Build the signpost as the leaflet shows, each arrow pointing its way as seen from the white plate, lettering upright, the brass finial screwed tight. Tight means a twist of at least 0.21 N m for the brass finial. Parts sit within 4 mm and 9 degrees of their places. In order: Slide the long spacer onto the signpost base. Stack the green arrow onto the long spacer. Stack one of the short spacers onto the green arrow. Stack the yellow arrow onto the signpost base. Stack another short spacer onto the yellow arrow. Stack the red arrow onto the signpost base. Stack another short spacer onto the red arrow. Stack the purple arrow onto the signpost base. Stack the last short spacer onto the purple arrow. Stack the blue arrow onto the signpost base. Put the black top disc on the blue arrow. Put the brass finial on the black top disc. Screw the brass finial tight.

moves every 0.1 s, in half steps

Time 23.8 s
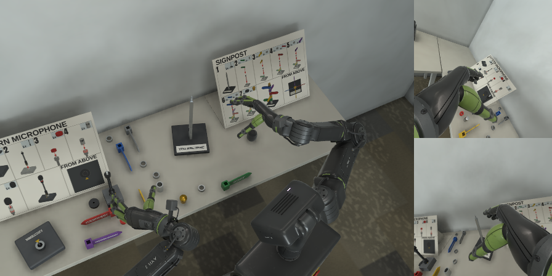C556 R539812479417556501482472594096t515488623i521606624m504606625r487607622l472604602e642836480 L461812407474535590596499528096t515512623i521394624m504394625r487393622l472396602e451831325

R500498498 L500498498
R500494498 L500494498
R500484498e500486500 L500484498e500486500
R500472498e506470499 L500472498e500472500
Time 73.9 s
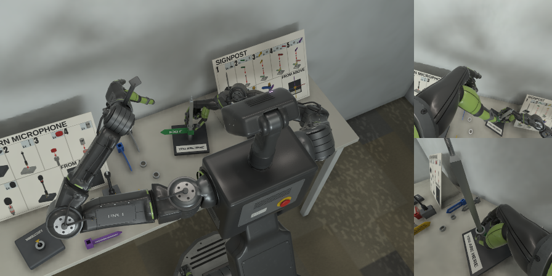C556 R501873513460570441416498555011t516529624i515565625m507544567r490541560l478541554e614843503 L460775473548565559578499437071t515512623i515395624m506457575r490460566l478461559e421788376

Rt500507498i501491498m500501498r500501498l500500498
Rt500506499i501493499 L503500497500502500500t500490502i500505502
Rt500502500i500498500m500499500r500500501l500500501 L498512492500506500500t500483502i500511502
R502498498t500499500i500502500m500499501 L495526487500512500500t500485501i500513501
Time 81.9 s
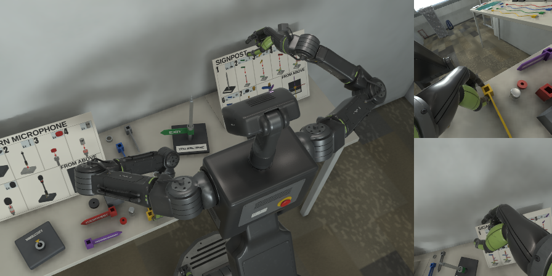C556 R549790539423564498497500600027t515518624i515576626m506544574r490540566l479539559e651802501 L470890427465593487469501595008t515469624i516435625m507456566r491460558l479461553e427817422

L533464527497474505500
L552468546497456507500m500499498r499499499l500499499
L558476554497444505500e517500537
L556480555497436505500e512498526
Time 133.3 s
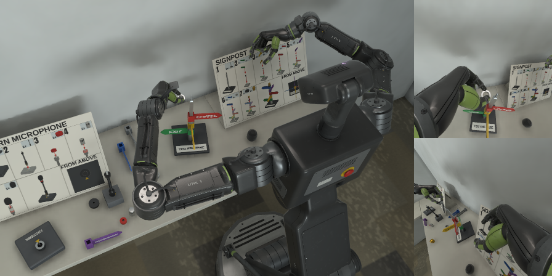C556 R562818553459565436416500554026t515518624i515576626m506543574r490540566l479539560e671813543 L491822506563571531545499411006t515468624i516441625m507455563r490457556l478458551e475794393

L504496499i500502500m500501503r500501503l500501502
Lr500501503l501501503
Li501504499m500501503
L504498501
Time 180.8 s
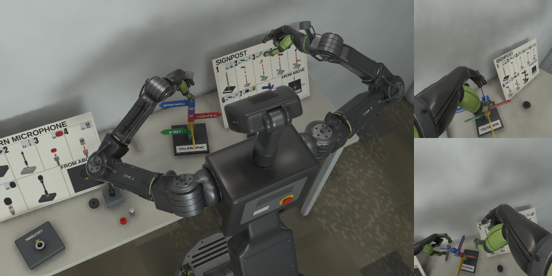C556 R560773522423564498498500600026t515518624i515576626m506543574r490540566l479539560e660789495 L501819511553584510515503401041t515481624i524425625m506425625r490459566l478461560e435821435

Lt499519501i495480501m499523480
Lt500526499i494476499m500528461
Lt501523498i494479497m501519457
Li496488497m501507472
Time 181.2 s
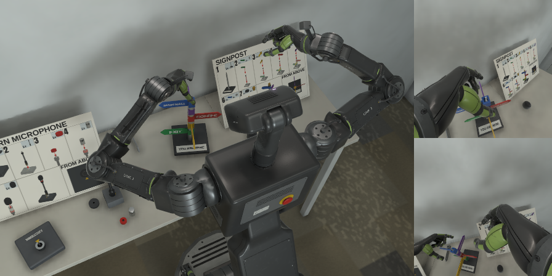C556 R560773522423564498498500600026t515518624i515576626m506543574r490540566l479539560e660789495 L501819512553584510515503401064t515506624i518399625m506456587r490459566l478461560e435821435

hold
Lm500500497
Lt500501500
L497490495500498498500t500484501i500512502
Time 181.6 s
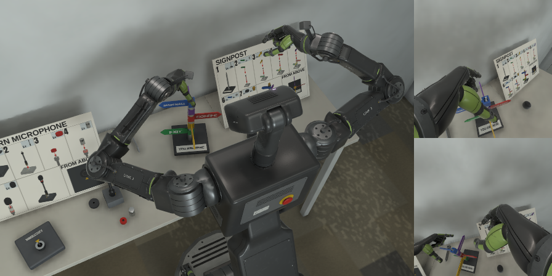C556 R560773522423564498498500600026t515518624i515576626m506543574r490540566l479539560e660789495 L501819511553584510515503401072t515512623i515395624m506456575r490459566l478461560e435821435

L493474489500494492500
L478460468503494487500t500487501i500515501
L459452438502494483500i500511500
L440456415502494483500t500492498i500499500e456488406
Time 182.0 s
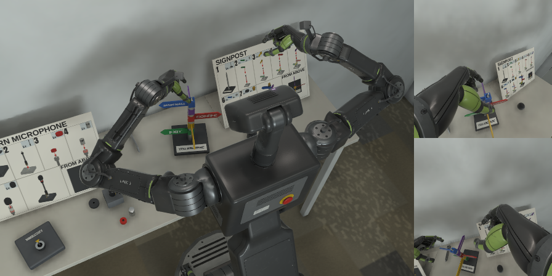C556 R561773523423564498498500600026t515518624i515576626m506543574r490540566l479539560e660789495 L494810503561578514520502402045t515495626i515413626m506456575r490459566l478461560e431820428

L426468402503494487500t500486498i500503501m500500498r500500499l500500499
L419482396502494489500t500503499i500503500m500500499r500500501l501500500
L415494398500492492500t500501500i500502500
L427500416499494494500i500500499m500500501
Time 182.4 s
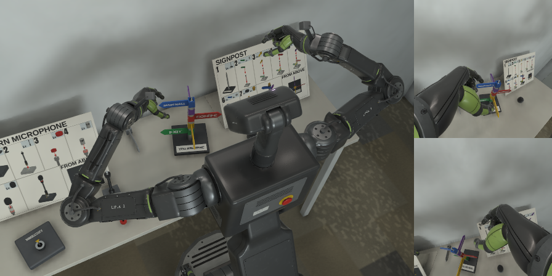C556 R560772522423564498498500600026t515518624i515576626m506543574r490540566l479539560e659789495 L477807481565573520527502404042t515491625i515413626m506456574r490459566l479461560e423816395

L450504442500496498500t500498500i500501500
L465506463500496498500t500486499i500514499m500500498r500500498l500500498e508434400
L470506468500496498500t499500500i500502500m500500501r500501500l499500500e516388398
L477506470498498500500t500503500m500500501e527336403
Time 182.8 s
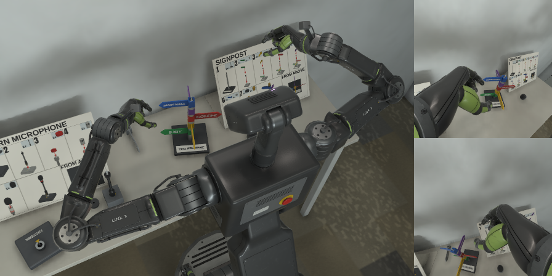C556 R560773522423564498498500600026t515518624i515576626m506543574r490540566l479539560e660789495 L469809473566572521529501404033t515485624i515420626m506457574r490460566l478461559e425799370

L478508474498498500500m500500501r500500501l500500501e535352430
L471504474502494500500e538408452
L457514463502492500500e543438447
L436526447500488500500e551456437
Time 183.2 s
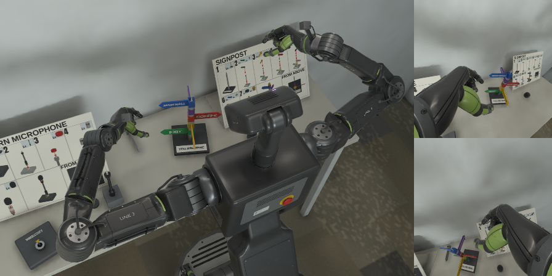C556 R560772522423564498498500600026t515518624i515576626m506543574r490540566l479539560e660789495 L461812466565572524534501406039t515490625i515416626m506456574r490460566l479461560e433775357

L421540434500484500500e553480435
L414554428498480500500e548500442
L412568430498478500500e540506452
L416578437498476498500
